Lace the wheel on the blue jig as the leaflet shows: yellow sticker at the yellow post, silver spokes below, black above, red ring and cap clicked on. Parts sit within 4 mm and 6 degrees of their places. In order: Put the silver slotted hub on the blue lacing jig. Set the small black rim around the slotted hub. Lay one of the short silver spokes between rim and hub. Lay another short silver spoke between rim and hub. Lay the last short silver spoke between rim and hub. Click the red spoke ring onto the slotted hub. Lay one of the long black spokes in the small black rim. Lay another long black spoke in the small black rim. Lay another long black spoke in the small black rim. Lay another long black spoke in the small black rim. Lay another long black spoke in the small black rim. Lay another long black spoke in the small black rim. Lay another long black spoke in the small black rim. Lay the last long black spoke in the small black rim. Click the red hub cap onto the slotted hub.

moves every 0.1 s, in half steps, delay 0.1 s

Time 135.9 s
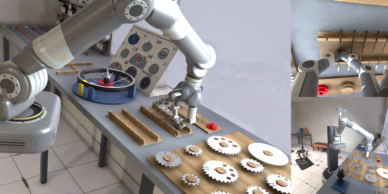C522 R552629517493599510441488580000t500488676i530625657m500510678r470625657e491516451

Rt500504498i500493506m500493497r500493506
Rt500504499i500493506m500494498r500493506
R498496499i500493505r500493506
R498482499i500495503r500495504
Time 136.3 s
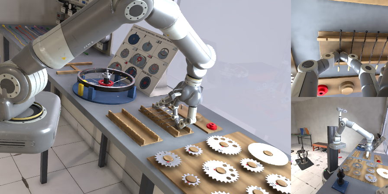C522 R552629517493599510441488580000t500488676i530617664m500509678r470617664e491516451

R500460500499502502500r500499501
R498434506498504504500i500496503r500501499
R484424522498508506500i500493504
R457436551495512507500
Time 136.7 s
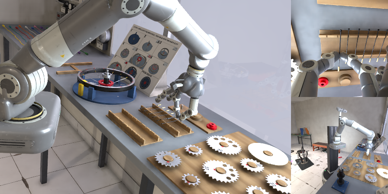C522 R551618517492599510444487582000t500488676i530611668m500509678r470612667e488513451

R437452577495512507500
R428462589497512507500
R426468588499512508500
R427472586499512508500
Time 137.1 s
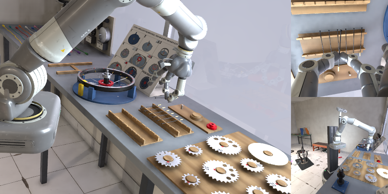C522 R537608534488599508452487587000t500488676i530605671m500509678r470610669e482508459

R428476587499512508500
R429482585499512508500
R431488581499512508500e501506538
R430494579499510508500
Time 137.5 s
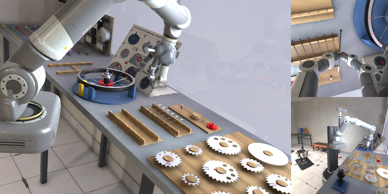C522 R521603553483598508462486591000t500488676i530605671m500509678r470610669e479506469

R432498578499510508500
R433502576499510506500
R433502576501510507500
R433500576501510507500
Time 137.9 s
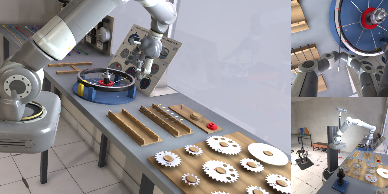C522 R506603571478597508470485594000t500488676i530605671m500509678r470610669e479508478

R433502576501510507500
R433504576501510507500
R443512567498510514500
R467534547494508530500
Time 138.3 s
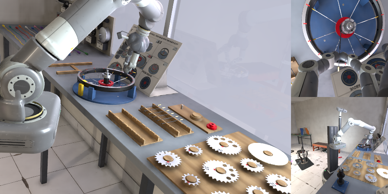C522 R491603587473596510478484596000t500488676i530605671m500509678r470610669e478512489

R491550527493504538500
R506544511496502524500
R506528502501500509500
hold
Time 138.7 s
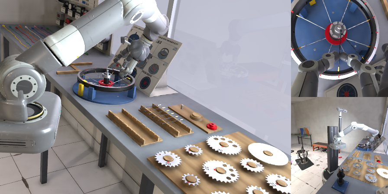C522 R488612593455589506484485598000t500488676i530605671m500509678r470610669e487525498

R503504499
hold
hold
R503502499502500496500
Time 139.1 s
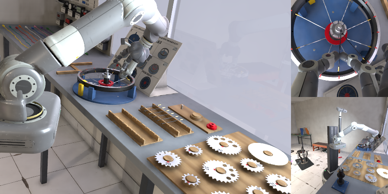C522 R488613593454589507484484597000t500488676i530605671m500509678r470610669e488526498

R504504500501500492500
R504504500503502488500
R504506500504502486500
R504506500504500484500
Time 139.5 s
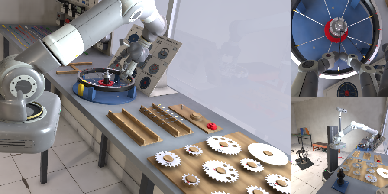C522 R489614593460591509484484597000t500488676i530605671m500509678r470610669e486524497

R502506501504500484500
R498506499504500484500
R498506499503500484500
R498504499502500486500
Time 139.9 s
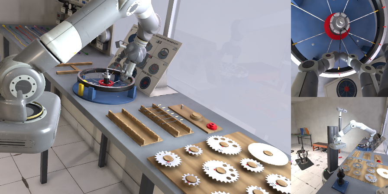C522 R490616593471595511482483597000t500488676i530605671m500509678r470610669e483520496

R498504499503500488500
hold
hold
hold
